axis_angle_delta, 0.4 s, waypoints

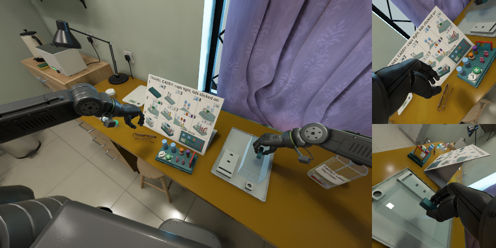R 487 -221 860, 0 0 -100, 30 95 0, 10, tips 13 28 104, 20 51 105, 6 51 106, -8 35 48, -18 35 43. L 421 298 964, -1 0 -100, -88 48 1, 11, tips 13 -27 104, 20 -51 105, 5 -51 105, -9 -34 56, -18 -32 50. Base. Head 14 49. Camera 129 20 1370, 64 16 -75, 25 -97 0

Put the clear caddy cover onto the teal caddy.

right position: -0.6 3.1 9.1; rotation: 0.00 -0.03 -1.00 10.4; gripper: 0.0; thumb: 0.2 2.3 -1.0; index: -0.2 -1.2 -0.5; middle: -0.1 -1.1 -0.6; ring: -0.1 0.0 0.0; little: 0.0 0.0 0.0
left position: 0.0 0.0 0.0; gripper: 1.1; thumb: 0.0 -0.1 0.0; index: 0.0 0.1 0.0; middle: 0.0 0.1 0.0; ring: 0.0 0.0 0.0; little: 0.1 0.0 -0.1
base: 0.0 0.0 0.1
head: -0.2 0.0
